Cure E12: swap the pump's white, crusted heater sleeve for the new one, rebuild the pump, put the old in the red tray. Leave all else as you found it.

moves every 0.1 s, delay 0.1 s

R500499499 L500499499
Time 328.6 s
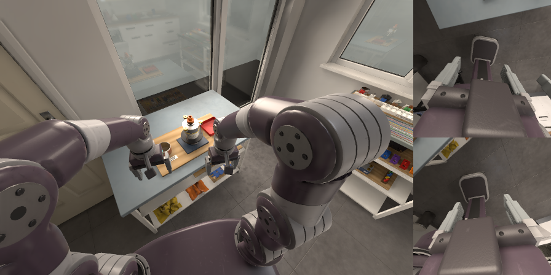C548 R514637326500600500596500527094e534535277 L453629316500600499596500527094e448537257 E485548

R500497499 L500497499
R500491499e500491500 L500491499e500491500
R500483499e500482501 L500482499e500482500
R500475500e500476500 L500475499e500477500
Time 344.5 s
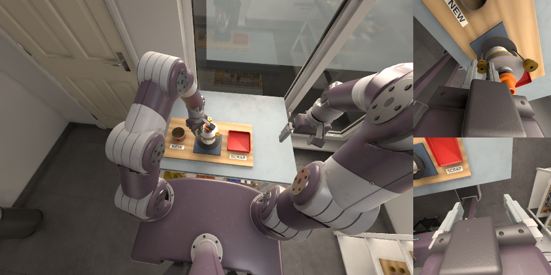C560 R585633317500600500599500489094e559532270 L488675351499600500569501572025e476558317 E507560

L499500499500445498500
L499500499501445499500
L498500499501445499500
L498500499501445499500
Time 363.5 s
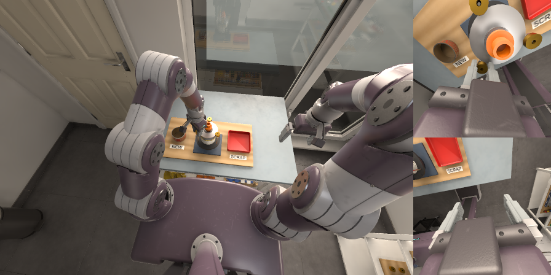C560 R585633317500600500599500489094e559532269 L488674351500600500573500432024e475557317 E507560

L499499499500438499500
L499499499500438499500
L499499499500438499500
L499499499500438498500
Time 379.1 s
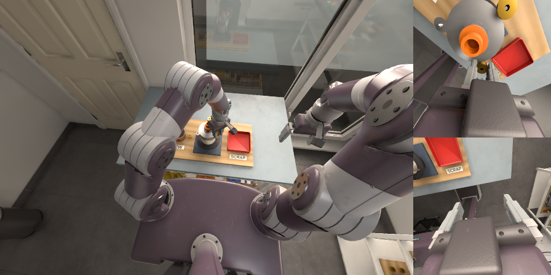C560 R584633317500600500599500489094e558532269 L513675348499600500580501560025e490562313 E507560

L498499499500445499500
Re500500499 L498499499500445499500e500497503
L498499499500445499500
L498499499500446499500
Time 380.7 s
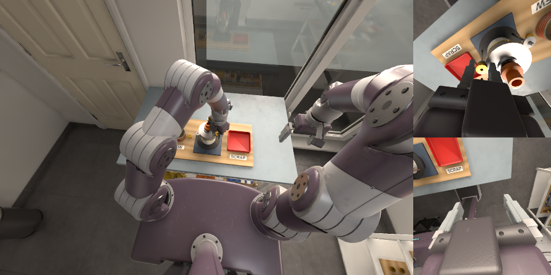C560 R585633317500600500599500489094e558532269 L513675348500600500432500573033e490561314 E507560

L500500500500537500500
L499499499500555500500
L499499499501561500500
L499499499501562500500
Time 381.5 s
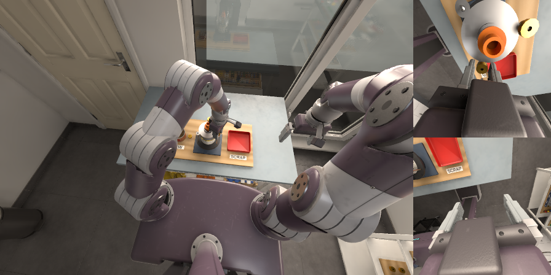C560 R585633317500600500599500489094e558532269 L513675348500600500564500577033e490561314 E507560

L499499499500562500500
L499499499500562501500
L499499499500561501500
L499499499500561500500
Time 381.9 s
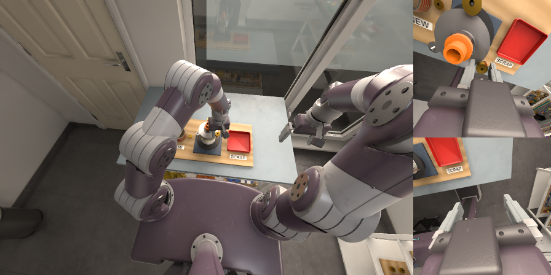C560 R585633317500600500599500489094e559532269 L513675348500600500600500499033e490561314 E507560

L499499499500562500500
L499499499501562500500
L499499499501562500500
L499499499501561501500
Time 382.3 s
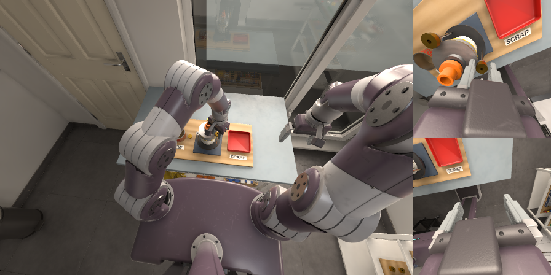C560 R585633317500600500599500489094e558532269 L513675348500600500562500422033e490561314 E507560

L499499500501561501500
L499499500500562500500
L499499499500562500500
L499499499501562500500
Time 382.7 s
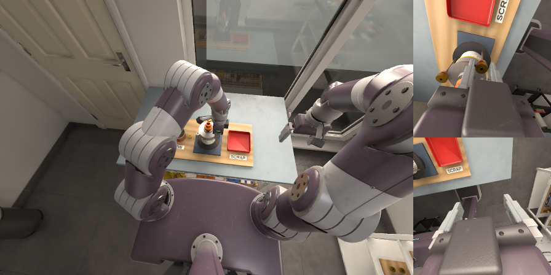C560 R585633317500600500599500489094e558532269 L513675348500600500479500402033e490561314 E507560

L499499499501562501500
L499499499501562501500
L499500499500562500500
L499500499500562500500
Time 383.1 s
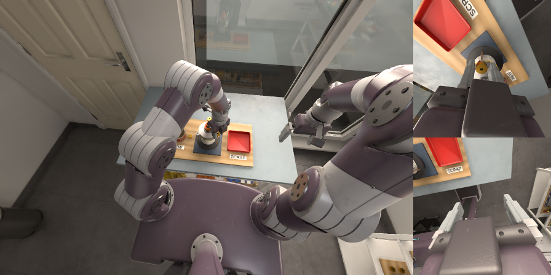C560 R585633317500600500599500489094e558532269 L513675348500600500411500455033e490561314 E507560

L499499499501562500500
L499499499501548500467
L499499499500525500500
L499499499500507500500
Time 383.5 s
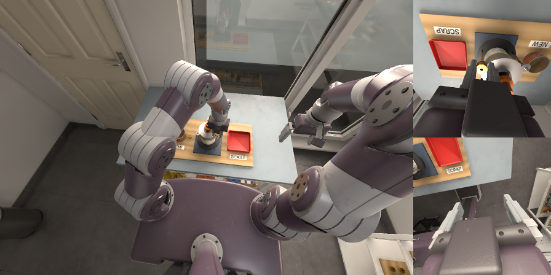C560 R585633317500600500599500489094e558532269 L513675348500600500404500528025e490561314 E507560

hold
L499499499500486500500
L499499499500463500500
L499499499500445499500
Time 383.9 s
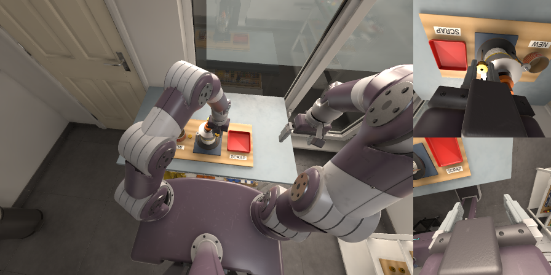C560 R585633317500600500599500489094e558532269 L513675348500600500401500517025e490562314 E507560

L499499499500439499500
L499499499500438499500
L499499499500438499500
L498499499500438499500
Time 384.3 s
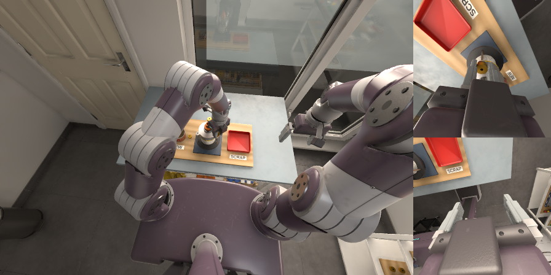C560 R584633317500600500599500489094e558532269 L513675348499600500423500436025e490562313 E507560

L498499499500438499500
L498499499500438498500
L498499499500438498500
L498499499500438499500
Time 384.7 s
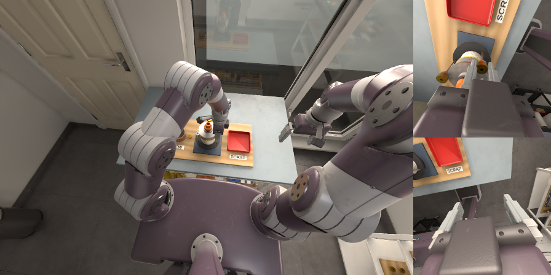C560 R584633317500600500599500489094e558532269 L513675348500600500501500400025e489562313 E507560

L498499498500438500500
L498499498500438499500
L498499498499438499500
L498499498499438499500
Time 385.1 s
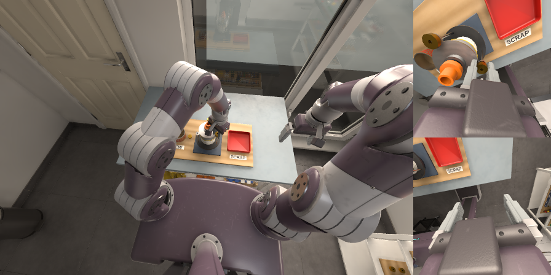C560 R584633317500600499599500489094e558532269 L513675348500600500578501437025e489562313 E507560

L498499498499438499500
L499499498499438499500
L499499498499438499500
L499499498500438499500
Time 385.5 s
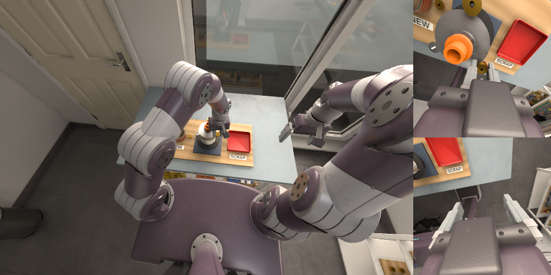C560 R584633317500600500599500489094e558532269 L513675348499600500598501521025e490562313 E507560

L499499498500438498500
L499499498500438498500
L499499498500438499500
L499499498500438499500
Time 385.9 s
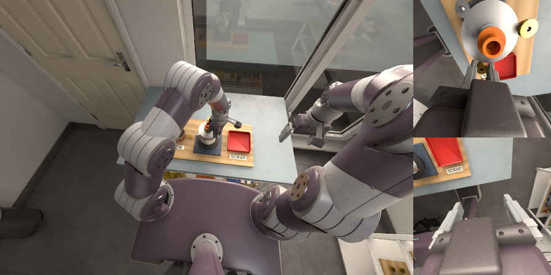C560 R585633317500600500599500489094e558532269 L513675348499600500546501589025e490562313 E507560

L499499498500438499500
L499499498500438499500
L499499499500438499500
L499499499500451499500
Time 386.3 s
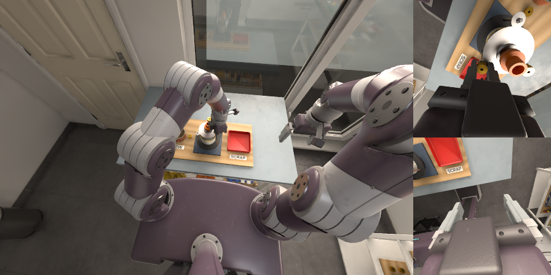C560 R585633317500600500599500489094e558532269 L513675348500600500460500592025e489562313 E507560

L499499499500475499500
hold
hold
L499499499500500500510
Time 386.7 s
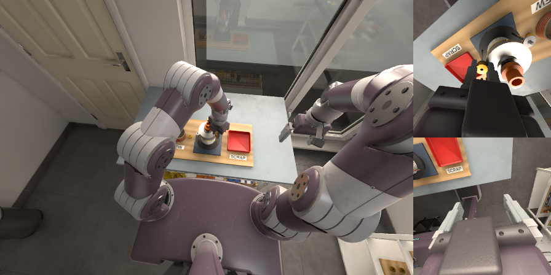C560 R585633317500600500599500489094e558532269 L513675348500600500432500574025e489562313 E507560

L499499499500500500508
hold
hold
L499499499500504499500
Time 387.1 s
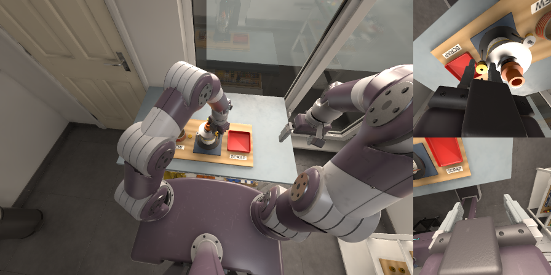C560 R585633317500600500599500489094e558532269 L513675348500600500432500574033e490562313 E507560

L499499499500524500500
L499500499501547500500
L500500499501559500500
Re500501500 L499499499500562500500e502498503
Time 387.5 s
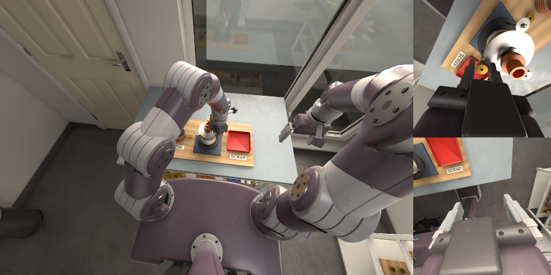C560 R585633317500600500599500489094e558532269 L513675348500600500470500596033e489562313 E507560

L499499499500562500500
L499499499500562500500
L499499499501562500500
L499499499501562500500
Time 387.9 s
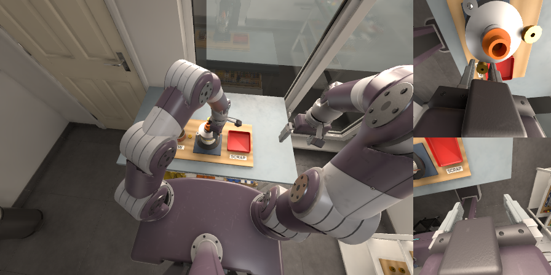C560 R585633317500600499599500489094e558533269 L513675348500600500555500583033e490561314 E507560

L499499499501562501500
L499499499500562501500
L499499499500561501500
L499500499500561500500
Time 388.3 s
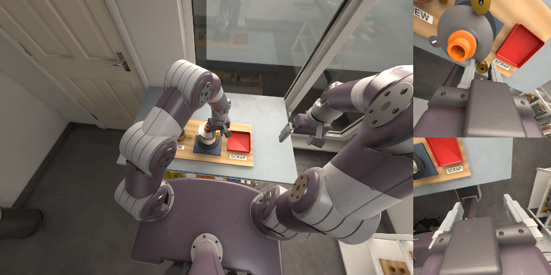C560 R585633317500600500599500489094e558533269 L513675348500600500600500510033e490561314 E507560

L499500499500562500500
L499499499501562500500
L499499499501562500500
L499499499501562501500
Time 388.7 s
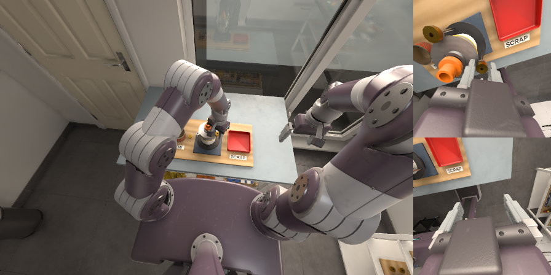C560 R585633317500600500599500489094e558533269 L513675348500600500571500429033e490561314 E507560

L499499500501562501500
L499499500500562501500
L499499499500562500500
L499499499500561500500
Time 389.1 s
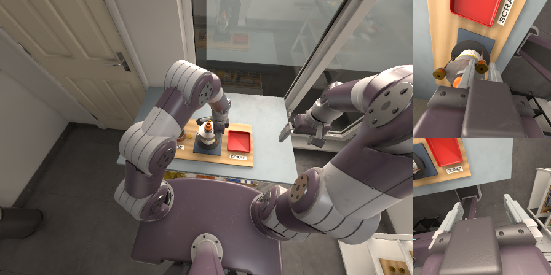C560 R585633317500600500599500489094e558533269 L513675348500600500490500401033e490561314 E507560

L499499499501562500500
L499499499501562500500
L499499499501562500500
L499499500501561500500
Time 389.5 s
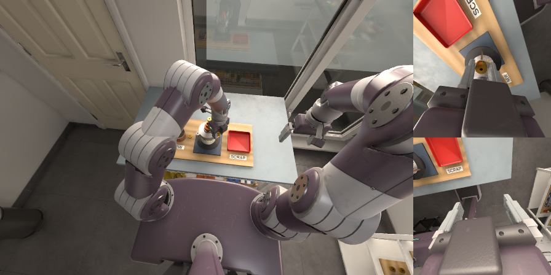C560 R585633317500600500599500489094e558533269 L513675348500600500416500445033e490561314 E507560

L500499500501562501500
L500499499501558501467
L499499499500537500500
L498499499500515500500
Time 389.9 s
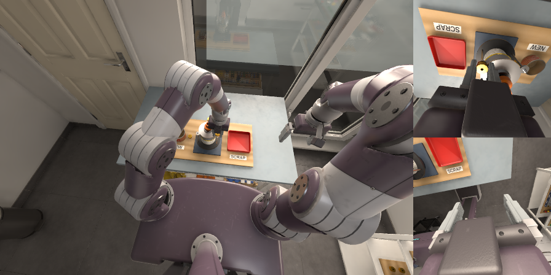C560 R585633317500600500599500489094e558533269 L513675348500600500403500525025e490561313 E507560

hold
L499499499500496500500
L499499499500475499500
L499499499500452499500
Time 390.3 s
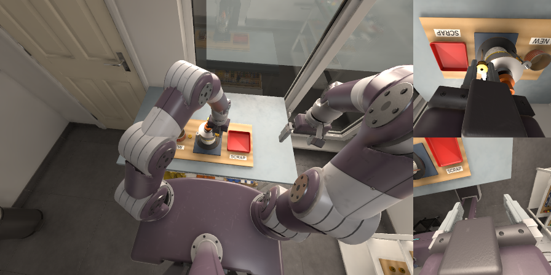C560 R585633317500600500599500489094e558533269 L513675348500600500403500525025e490561314 E507560

L499499499499441499500
L499499499499439499500
L499499499500438499500
L499499499500438499500
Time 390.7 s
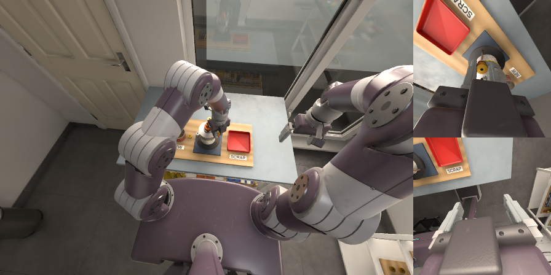C560 R584633317500600500599500489094e558533269 L513675348500600500416500445025e490561314 E507560

L499499499500438499500
L498499499500438499500
L498499499500438499500
L498499499500438499500
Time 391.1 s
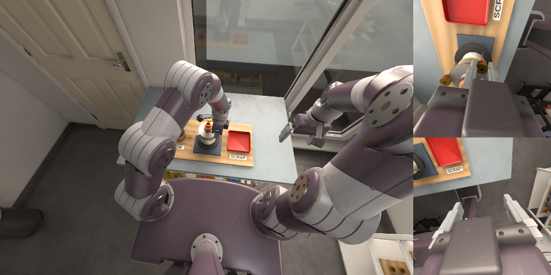C560 R584633317500600500599500489094e558533269 L513675348499600500490500401025e490561313 E507560

L498499499500438499500
L498499498500438499500
L498499498500438499500
L498499498500438499500
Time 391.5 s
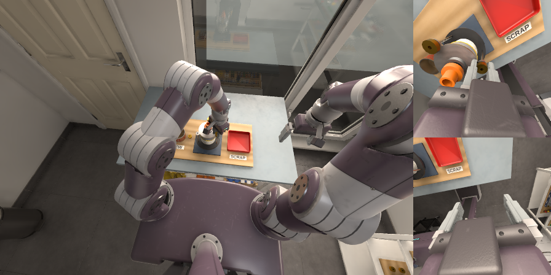C560 R584633317500600500599500489094e558533269 L513675348500600500570500429025e489561313 E507560

L499499498499438499500
L499499498499438499500
L499499498499438499500
L499499498499438499500
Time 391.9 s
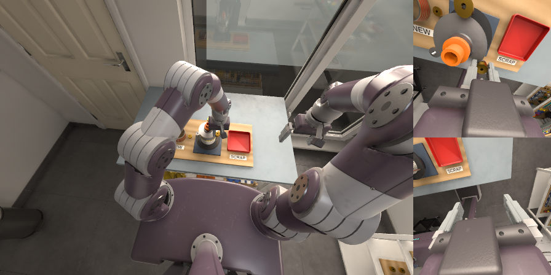C560 R584633317500600500599500489094e558533269 L513675348499600500600501510025e490561313 E507560

L499499498500438499500
L499499498500438499500
L499499498500438499500
L499499498500438498500
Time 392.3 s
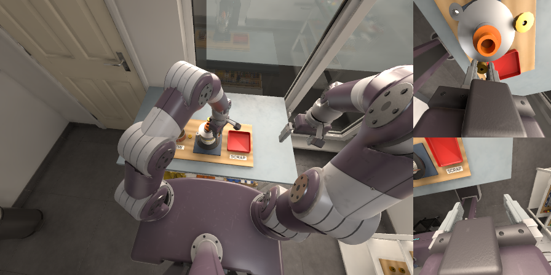C560 R585633317500600500599500489094e558533269 L513675348499600500555501583024e490562313 E507560

L499499498500438498500
L499499498500438499500
L499499499500438500500
L499499499500443500500
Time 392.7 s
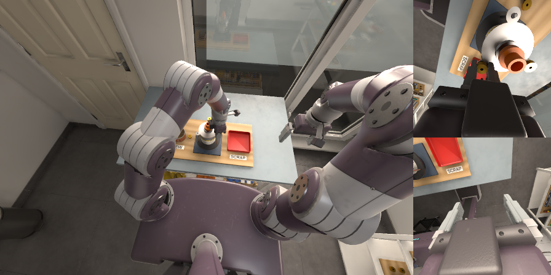C560 R585633317500600500599500489094e558533269 L513675348500600500470500595024e489561313 E507560

L499499499500463500500
L499499499500485500500
hold
hold
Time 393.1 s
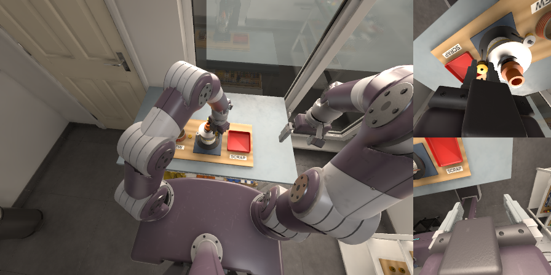C560 R585633317500600500599500489094e558533269 L513675348500600500432500573024e489561313 E507560

L499499499500500500510
L499499499500500500509
hold
hold
L499500499500504499500
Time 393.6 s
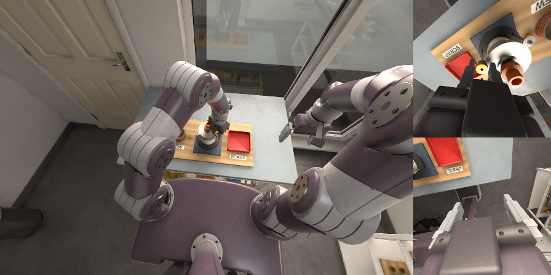C560 R585633317500600500599500489094e558533269 L513674348500600500432500573033e489561313 E507560

L499500499500525500500
L499499499501547500500
L499499499501559500500
L499499499500562500500
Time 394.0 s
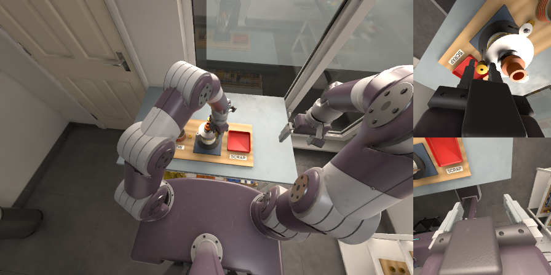C560 R585633317500600500599500489094e558533269 L513675348500600500460500592033e489562313 E507560

L499499499500562501500
L499499499500562501500
L499499499500562500500
L499499499500562500500
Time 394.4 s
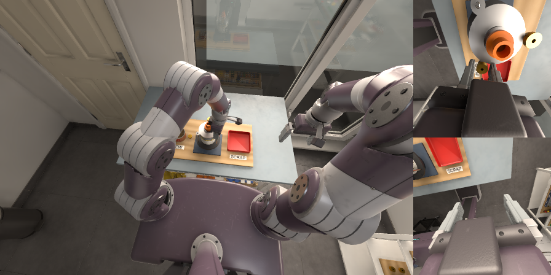C560 R585633317500600500599500489094e558533269 L513674348500600500546500589033e489562313 E507560

L499499499501562500500
Re500501500 L499500499501561500500e502498502
L499500499500561500500
L499499499500562501500
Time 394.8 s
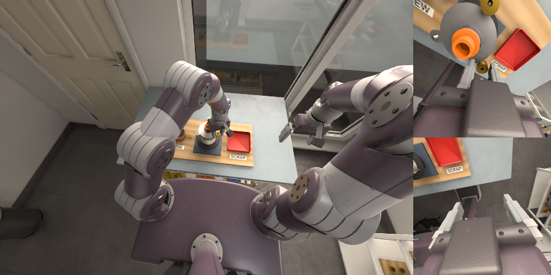C560 R585633317500600500599500489094e558533269 L513675348500600500598500521033e490561313 E507560

L499499499501562501500
L499499499501562500500
L499499499500562500500
L499499499500562501500
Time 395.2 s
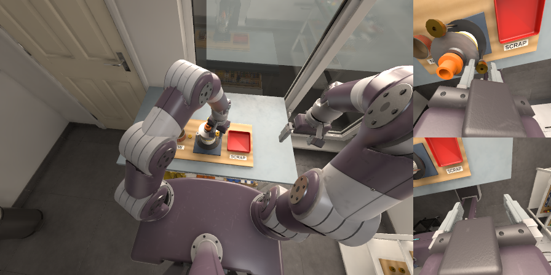C560 R585633317500600500599500489094e558533269 L513675348500600500578500438033e490561314 E507560

L499500499501561501500
L499500499501562500500
L499499499500562500500
L499499500500562500500
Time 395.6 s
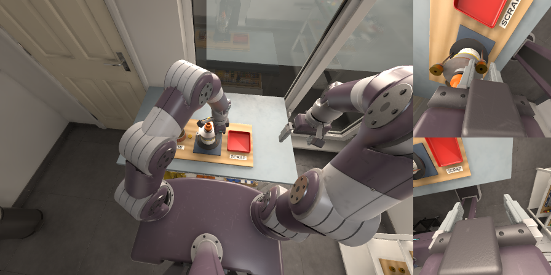C560 R585633317500600500599500489094e558533269 L513675348500600500501500400033e490561314 E507560

L499499500501562500500
L499499499501562500500
L499499499501561501500
L500499499501561501500
